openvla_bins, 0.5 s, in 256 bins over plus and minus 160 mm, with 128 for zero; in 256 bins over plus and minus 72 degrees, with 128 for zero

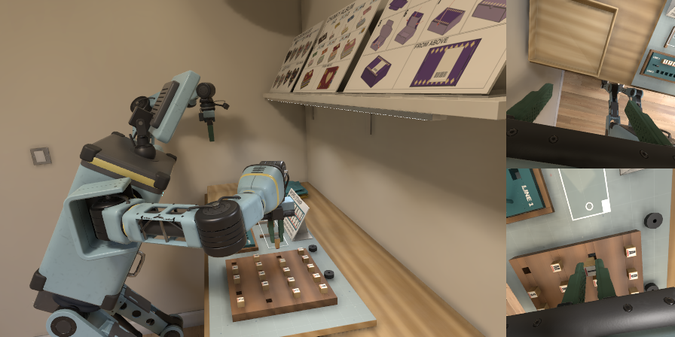R 72 213 996, 8 97 24, 99 -11 12, 16. L -191 -144 1481, 8 97 24, 16 23 -96, 110. Base. Camera 554, -8 -97 -24

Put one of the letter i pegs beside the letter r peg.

93 99 189 128 127 128 0 128 128 128 128 128 128 255 128 128 128
